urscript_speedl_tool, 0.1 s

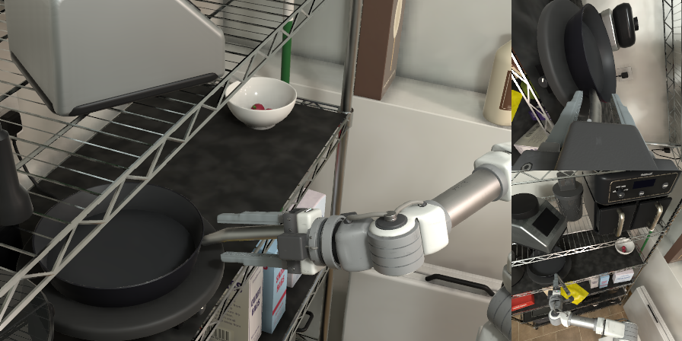R -25 662 812, -86 30 41, -10 -89 44, 44. Camera 801, 1 56 83, 100 -2 0

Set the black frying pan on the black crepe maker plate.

speedl(in_tool([0.131, 0.027, -0.118, 0.00, 0.00, 0.00]), a=5)
rq_move(1)
